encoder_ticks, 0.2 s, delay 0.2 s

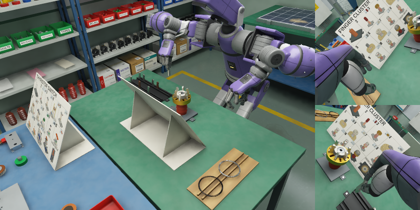R joints 137 66 -80 140 82 -77 54, 410 -143 208, 0 0 -100, 92 40 0, 2, tips 15 35 124, 16 58 125, 6 44 65, -10 42 57. L joints 149 89 -97 124 94 -69 12, 439 305 204, 0 0 -100, -90 43 0, 33, tips 15 -22 124, 24 -71 125, 6 -71 125, -10 -40 66. Torso joints 338. Base. Camera 1175 740 794, -49 -65 -58, -76 64 -7
3601,2798,1136,3643,2980,1167,2658,2,15,35,124,16,58,125,6,44,65,-10,42,57,3746,3064,944,3462,3120,1258,2181,33,15,-22,124,24,-71,125,6,-71,125,-10,-40,66,338,0,0,2048

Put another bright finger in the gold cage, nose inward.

3742,2401,1052,3513,2995,867,3325,0,16,45,120,18,48,121,6,44,63,-10,42,56,3747,3066,946,3462,3121,1257,2180,34,15,-22,124,24,-71,125,6,-71,125,-10,-40,66,337,0,0,2048
